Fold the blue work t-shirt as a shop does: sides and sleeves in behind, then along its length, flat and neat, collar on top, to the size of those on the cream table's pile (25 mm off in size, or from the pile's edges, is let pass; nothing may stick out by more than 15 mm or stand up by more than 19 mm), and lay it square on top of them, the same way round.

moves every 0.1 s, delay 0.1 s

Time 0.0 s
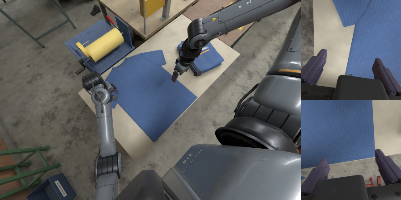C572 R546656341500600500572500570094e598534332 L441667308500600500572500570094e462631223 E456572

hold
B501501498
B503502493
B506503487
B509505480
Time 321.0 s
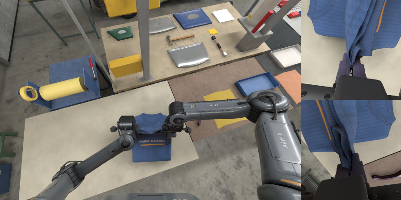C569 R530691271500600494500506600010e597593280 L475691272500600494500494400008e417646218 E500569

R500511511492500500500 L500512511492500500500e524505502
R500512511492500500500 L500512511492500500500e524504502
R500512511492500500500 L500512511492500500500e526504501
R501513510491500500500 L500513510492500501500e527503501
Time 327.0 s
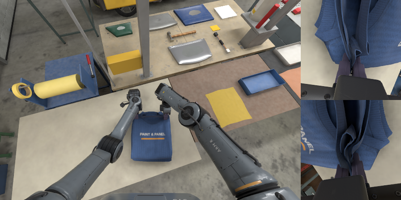C569 R530719298499586449500551586010e544611275 L476719299500587450500450413009e458638246 E500569

hold
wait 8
R501501499 L499501497
R501495499e500493499 L499496497e500493498
R501487499e499485499 L500488497e501483499
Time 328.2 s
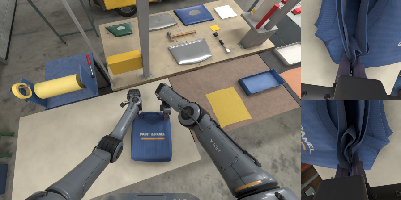C569 R530719298500586449500551586010e544611275 L476719299500587450500450413009e457638246 E500569

R500479499e501479500 L500480499e500479499
R500474499e505476503 L500475500e498481498
R500475500e505477503 L500475500e498481498
R501478500e501479501 L500479500e500480500
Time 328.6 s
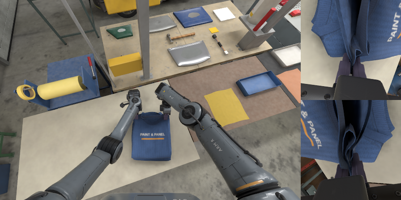C569 R530719298500586450500550586010e545610276 L475719298500587450500450413008e457639246 E500569

R500481499e499481499 L499481500e501479501
R500481500e499481499 L500480501e500479501
R500481500e500480500 L500480501e500480500
R500480500e500481500 L500481501e500480500
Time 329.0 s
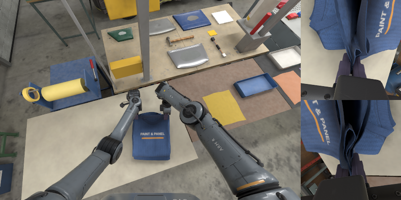C569 R530719298500586449500551586010e545610276 L475719298500587450500450413008e457639246 E500569

R500481500e500481499 L500481500e500480501
R500485500e497483497 L500484500e502479502
R500491500e495489496 L500491500e503482503
R500497499e497496497
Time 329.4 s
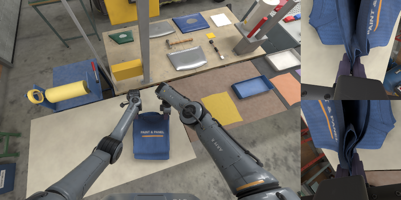C569 R530719298500586450500550586010e545610276 L476719299500587450500450413008e457639246 E500569

Re500500499
hold
hold
hold
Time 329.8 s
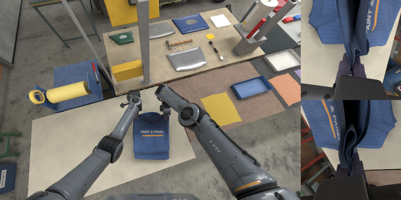C569 R530721298500586450500550586010e544611275 L475720299500587450500450413008e458638246 E500569

L500500500
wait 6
R501499499501500500500e508496505 L500498500501500500500
R501496498e517493509 L500496499
R501494498502500500500e525490512 L500494499502500500500
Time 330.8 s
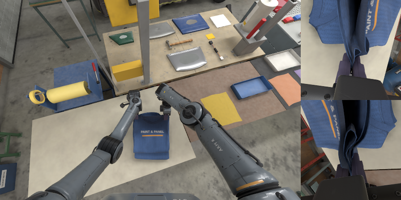C569 R530720297500587450500550587010e545611276 L475720298500587451500451413008e458638246 E500569

R499491498503500500500e533488512 L499491499503500500500
R499488500504500500500e536487510 L500489497504500500500
R500486499505500500500e537488509 L500488497505500500500
R500484498506500500500 L500485497506500500500
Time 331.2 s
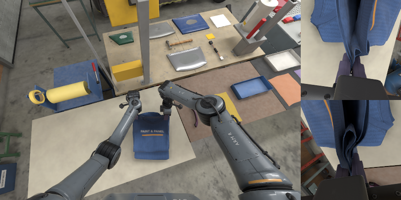C569 R530716297500589455500545589010e559606281 L476716297500590456500456410008e455642241 E500569

R500483498507500500500 L500483497506500500500
R500482497507500500500 L500482496506500500500
R500482497507500500500 L500482496507500500500
R500481497507500500500 L500482497507500500500
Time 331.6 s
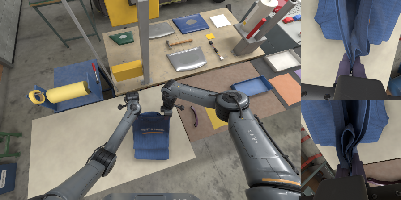C569 R530708296501594465500535594010e575600283 L475708296500594465500465406008e449645233 E500569

R499481497507500501500 L500482497507500500500
R500481497507500500500 L500481498507500500500
R500481498507500500500 L499482497507500500500
R500481498507500500500 L500481498507500500500
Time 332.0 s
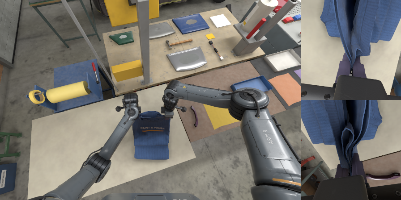C569 R530700294500597476500524597010e585595283 L476700295500597476500476403008e443648227 E500569

R500481498507500500500 L500481497507500499500
R500481498507500500500 L500481498507500500500
R500481498507500500500 L500481498507500500500
R500481499507500500500 L500481498507500500500
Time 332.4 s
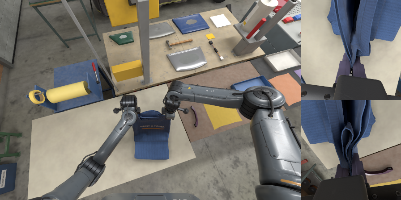C569 R530691293500599487500513599010e592590282 L475691294500599487500487401008e436648224 E500569

R500481498507500500500 L500481498507500500500
R500481498508500499500 L500481499507500500500
R500480499508500499500e505486501 L500481499507500500500e483497502
R500481499507500500500e504480503 L499481499507500500500
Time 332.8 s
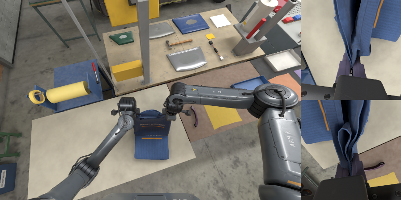C569 R530682293500600499500501600010e596586282 L476683293500600498500498400008e430648222 E500569

R500482499506500500500e502478504 L500481499506500500500
R500484498506500500500e501483503 L500483499506500500500
R500485499505499500500 L500486499505500500500
R500487499504500500500 L500488500504500500500
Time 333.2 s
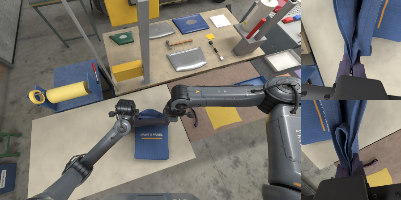C569 R530675292500600508500492600010e597578283 L475675292500600508500508400008e423647224 E500569

R500490500504500500500e499488502 L500490500504500500500
R500493500503500500500e496485503 L500492500503500500500
R500495500502500500500e497490502 L500495500502500500500
R500497500e499494501 L500497500
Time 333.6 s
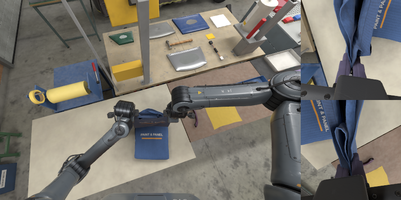C569 R530671292500599513500487599010e597573284 L475671292500599513500513401008e420646225 E500569

Re499498500
R500499500
hold
hold
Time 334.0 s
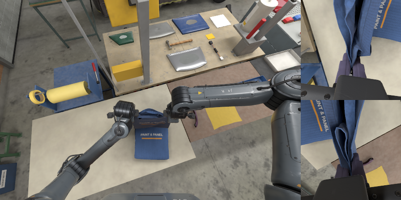C569 R530671292500599514500486599010e597572284 L475671292500599513500513401008e419646225 E500569

hold
hold
L501499500
hold
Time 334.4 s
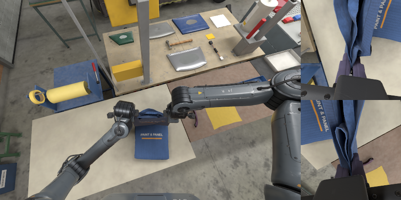C569 R530671292500599514500486599010e597572284 L475671292500599513500513401008e419646224 E500569

hold
hold
hold
hold
